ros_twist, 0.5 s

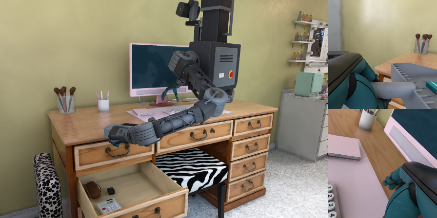R 440 -140 909, -4 13 -99, 86 51 3, 96, tips 15 -12 123, 21 106 124, 4 106 125, -13 107 122. L 40 640 882, 59 -41 -69, -77 -53 -35, 0, tips 13 -40 121, 20 -45 124, 4 -47 122, -12 -43 119. Base. Camera -759 1232 1250, 66 -72 -22, -73 -68 3

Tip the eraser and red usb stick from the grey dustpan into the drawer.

right_twist: {linear: {x: 0.000, y: 0.000, z: 0.000}, angular: {x: 0.00, y: 0.00, z: 0.00}}
right_gripper: {position: 0.096}
right_thumb: {thumb_x: 0.000, thumb_y: 0.000, thumb_z: 0.000}
right_index: {index_x: 0.000, index_y: 0.000, index_z: 0.000}
right_middle: {middle_x: 0.000, middle_y: 0.000, middle_z: 0.000}
right_ring: {ring_x: 0.000, ring_y: 0.000, ring_z: 0.000}
left_twist: {linear: {x: -0.112, y: 0.034, z: -0.185}, angular: {x: -0.02, y: 0.15, z: 0.31}}
left_gripper: {position: 0.000}
left_thumb: {thumb_x: 0.000, thumb_y: 0.000, thumb_z: 0.000}
left_index: {index_x: 0.000, index_y: 0.000, index_z: 0.000}
left_middle: {middle_x: 0.000, middle_y: 0.000, middle_z: 0.000}
left_ring: {ring_x: 0.000, ring_y: 0.000, ring_z: 0.000}
cmd_vel: {linear: {x: 0.000, y: 0.000}, angular: {z: 0.000}}
